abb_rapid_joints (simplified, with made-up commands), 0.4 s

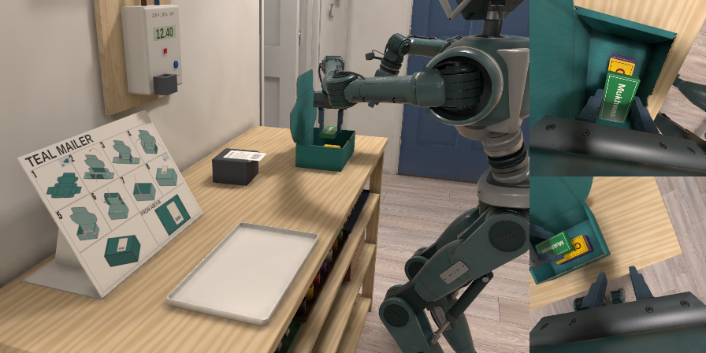R joints 89 66 -79 132 78 -89 65, 402 -241 179, 34 0 -94, 0 -100 0, 40. L joints 81 -6 -80 60 77 -95 -15, 497 -89 108, 0 -1 -100, -98 -18 0, 49. Torso joints 340. Base. Camera -172 1509 556, 47 -81 -34, -87 -50 0
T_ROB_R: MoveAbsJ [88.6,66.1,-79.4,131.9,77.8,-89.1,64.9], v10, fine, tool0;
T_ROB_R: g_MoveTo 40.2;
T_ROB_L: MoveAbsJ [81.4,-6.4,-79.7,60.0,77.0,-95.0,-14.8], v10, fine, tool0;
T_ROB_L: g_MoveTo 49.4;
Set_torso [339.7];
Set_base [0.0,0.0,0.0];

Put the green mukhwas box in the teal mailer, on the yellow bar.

T_ROB_L: MoveAbsJ [76.3,-7.0,-82.2,57.7,73.6,-90.2,-16.2], v150, fine, tool0;
T_ROB_L: g_MoveTo 44.6;
Set_base [0.0,-0.3,0.0];
